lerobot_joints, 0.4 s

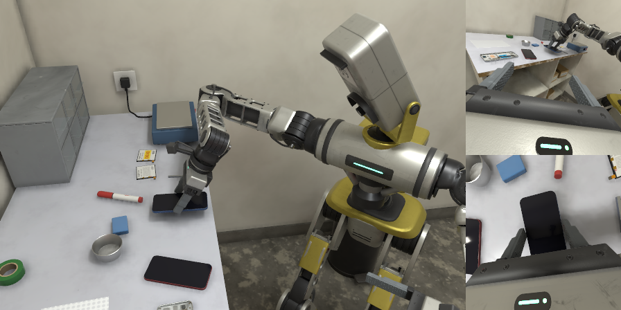R joints -35 94 45 131 -111 96 90, 369 -409 47, 33 -37 -87, -75 -66 0, 71. L joints 31 26 -2 101 -69 86 -50, 440 120 119, 2 -100 -7, -100 -2 -2, 110. Torso joints 286. Camera 936 186 741, -67 -49 -56, -59 81 0
{"right_j1.pos": -34.8, "right_j2.pos": 94.1, "right_j3.pos": 44.6, "right_j4.pos": 131.2, "right_j5.pos": -110.8, "right_j6.pos": 95.7, "right_j7.pos": 90.0, "right_grip.pos": 65, "left_j1.pos": 31.4, "left_j2.pos": 25.7, "left_j3.pos": -1.7, "left_j4.pos": 101.0, "left_j5.pos": -68.7, "left_j6.pos": 85.6, "left_j7.pos": -49.8, "left_grip.pos": 100, "t1.pos": 285.7}

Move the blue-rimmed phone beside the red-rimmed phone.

{"right_j1.pos": -48.4, "right_j2.pos": 123.3, "right_j3.pos": 50.4, "right_j4.pos": 119.3, "right_j5.pos": -99.1, "right_j6.pos": 90.4, "right_j7.pos": 117.1, "right_grip.pos": 55, "left_j1.pos": 31.5, "left_j2.pos": 25.7, "left_j3.pos": -1.7, "left_j4.pos": 101.1, "left_j5.pos": -68.8, "left_j6.pos": 85.5, "left_j7.pos": -49.7, "left_grip.pos": 100, "t1.pos": 285.5}
